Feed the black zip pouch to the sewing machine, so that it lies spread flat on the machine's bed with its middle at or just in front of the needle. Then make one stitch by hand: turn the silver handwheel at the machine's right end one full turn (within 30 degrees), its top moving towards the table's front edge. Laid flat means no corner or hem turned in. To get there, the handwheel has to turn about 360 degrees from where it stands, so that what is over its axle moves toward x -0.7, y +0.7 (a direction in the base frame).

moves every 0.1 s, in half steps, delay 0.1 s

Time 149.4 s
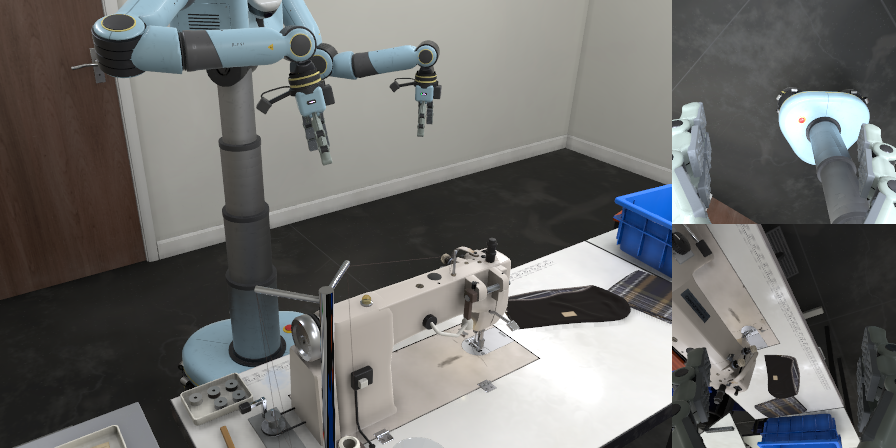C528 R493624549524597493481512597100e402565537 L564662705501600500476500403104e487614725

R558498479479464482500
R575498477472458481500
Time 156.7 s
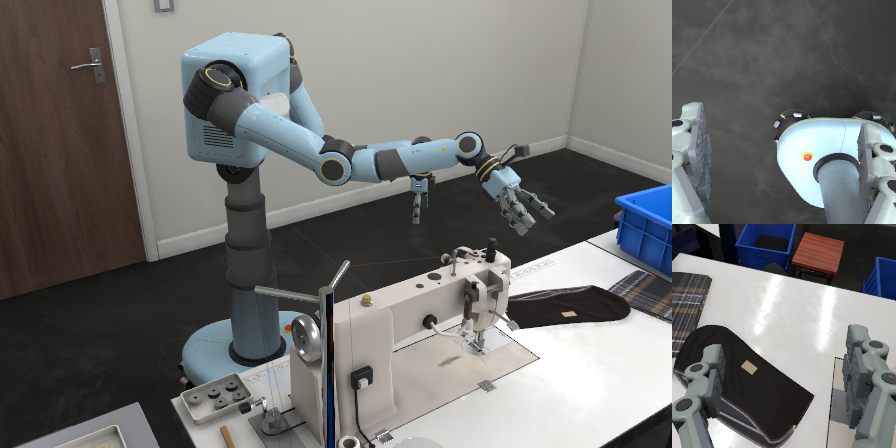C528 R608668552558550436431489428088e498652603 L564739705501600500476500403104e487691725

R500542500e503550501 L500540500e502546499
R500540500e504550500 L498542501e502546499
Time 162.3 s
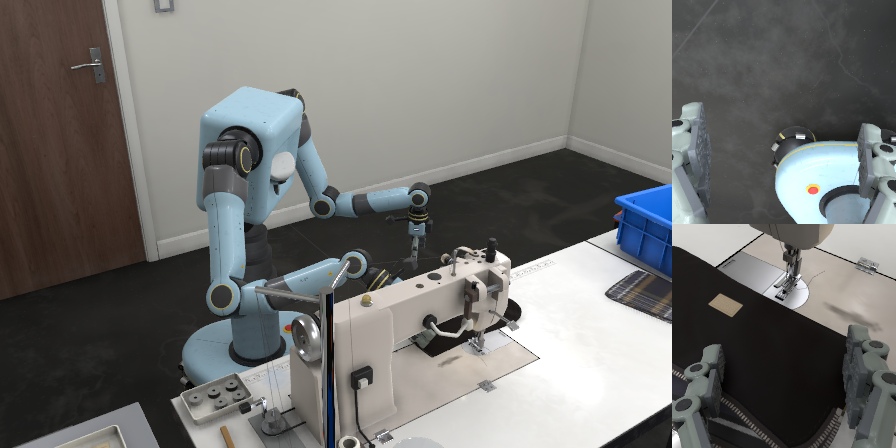C528 R551719527577548457457489411088e431714556 L564774706500600500476500403104e488732725

R509514443
R516514451
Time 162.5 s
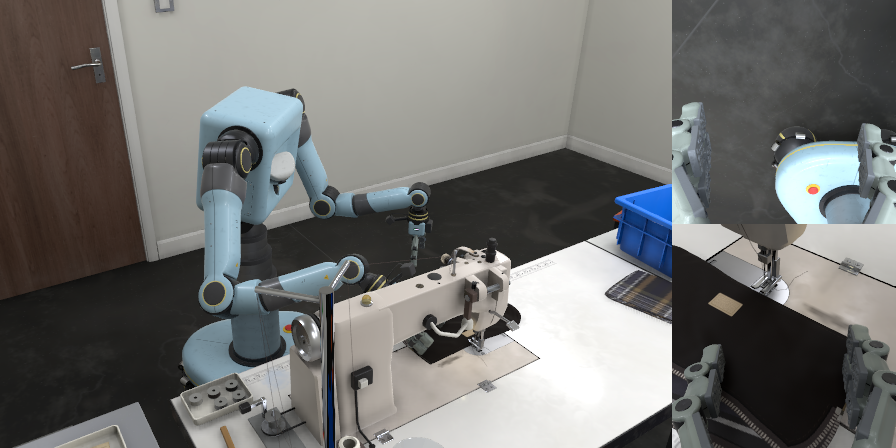C528 R551719521576549457457489410088e431711553 L564774706501600500476500403104e488732724

R518514457
R518514461
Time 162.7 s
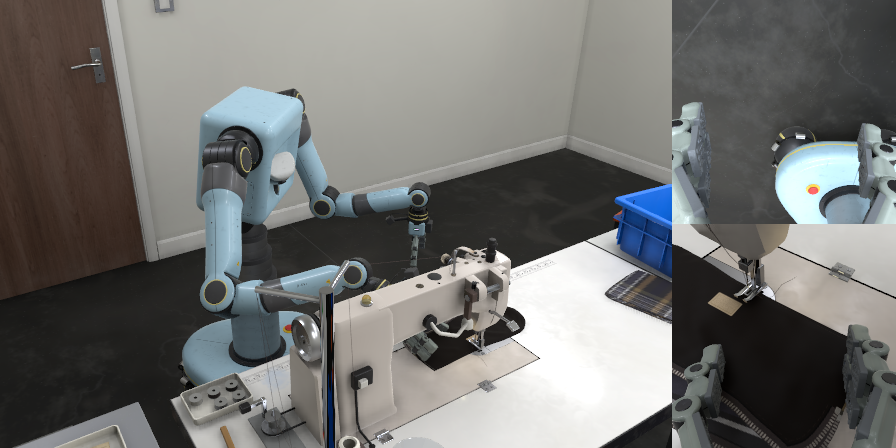C528 R553719516576549458457489410088e434711553 L564774706501600500476500403104e488732724

R512514474
hold
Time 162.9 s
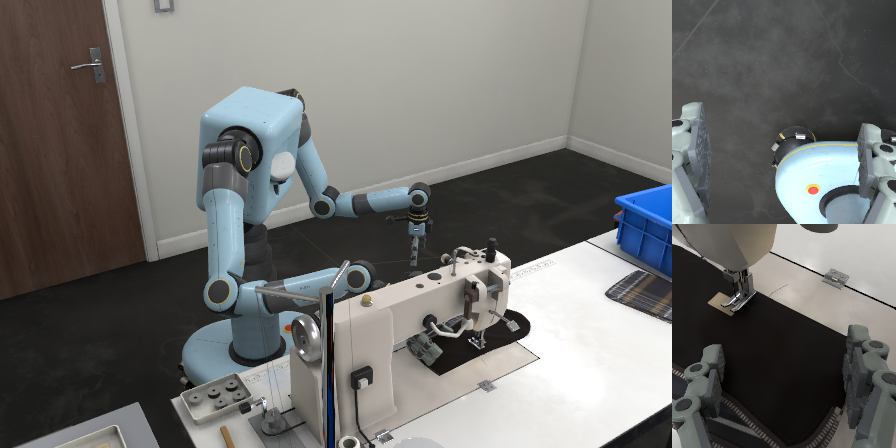C528 R554719513576549458457489410088e436711552 L564774705501600500476500403104e488732724

hold
hold
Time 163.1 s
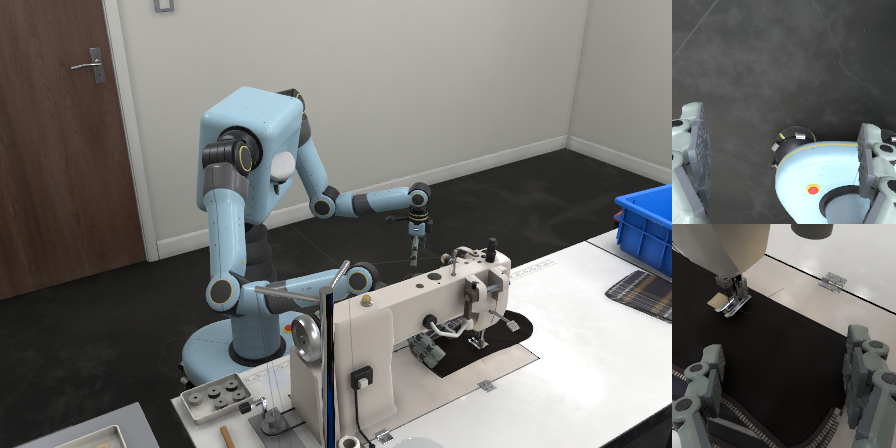C528 R555719513576549458457489410088e436711552 L564774706501600500476500403104e488732724

R499492498499502503505
R498468501
R490448514
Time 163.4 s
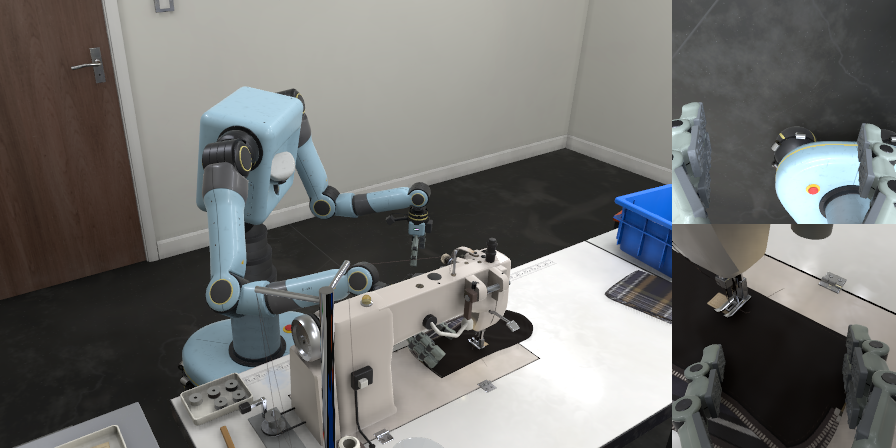C528 R554718513576550457457489411092e436710552 L564775705500600500476500403104e488732724

R474444533499500503500
R449462553503500508500
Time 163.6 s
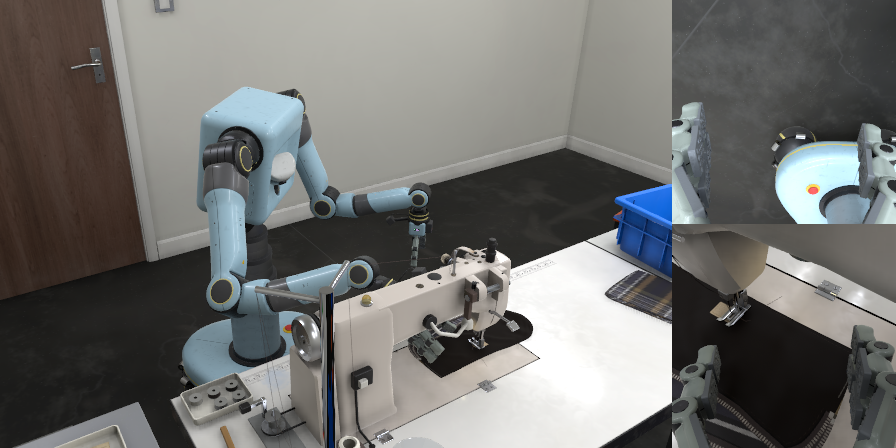C528 R552711516575550457456488411093e434707549 L564774705500600500476500403104e488732724

R430478564509504512500
R410486561515510524500
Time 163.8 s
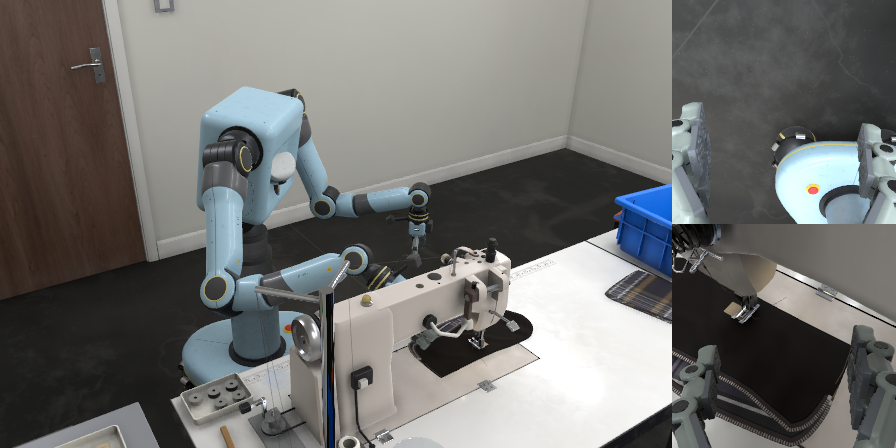C528 R548709520574552457456488411093e429703546 L564774705500600500476500403104e488732724

R397484549521518533500
R393468529519526535500
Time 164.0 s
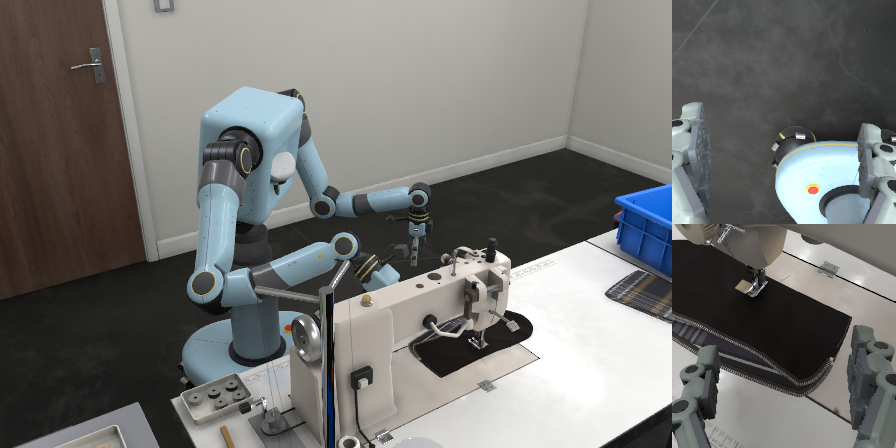C528 R536707527565563457452490413093e424695541 L564774705500600500476500403104e488732725

R397450515516534531482
R412426494510540520500
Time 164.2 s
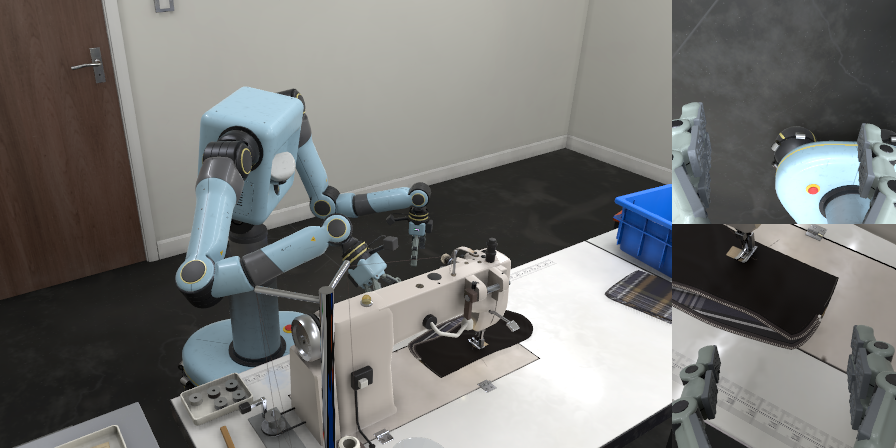C528 R526702529553571454443489418092e422685536 L564774705500600500476500403104e488732725

R427412476505544509500
R444404459503546497500
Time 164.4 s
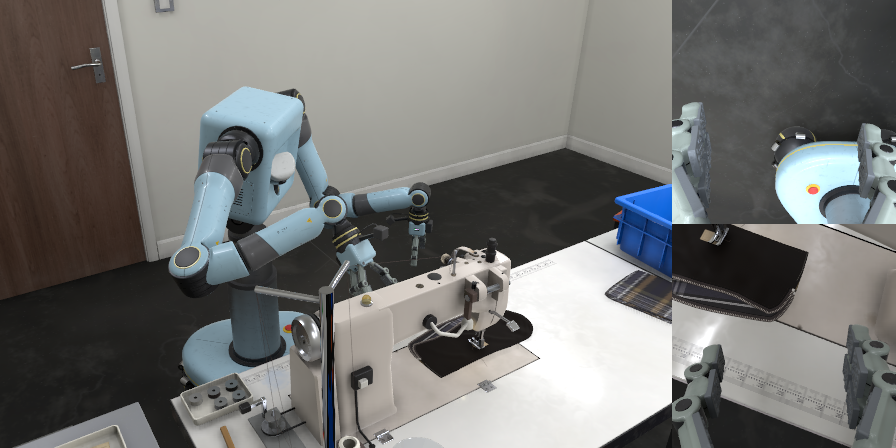C528 R518694527543574448432488427075e422676532 L564774705500600500476500403104e488732725

R457400448502546489500
R468400442502544482500
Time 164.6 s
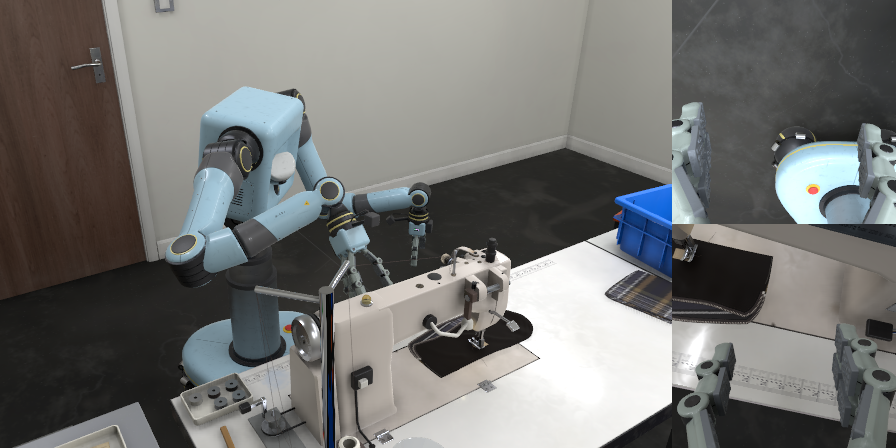C528 R515686523539573444424491436075e422670531 L564774705500600500476500403104e488732724

R474402435503544480500
R474404431504542477500
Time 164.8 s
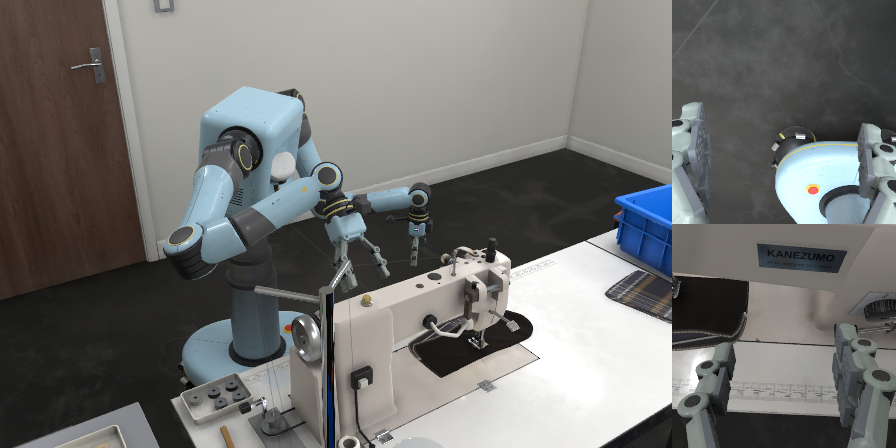C528 R512676517535571439415496447075e424667530 L564774705500600500476500403104e488732724

R476410428506540475500
R472412425507540474500
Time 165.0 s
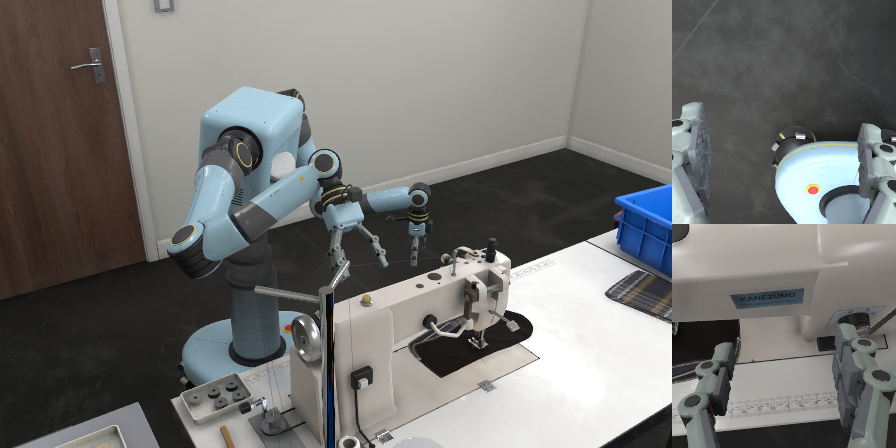C528 R510667510531570436408504460075e425665530 L564774705500600500476500403104e488732724

R469418422509538473500
R467426416513536472500
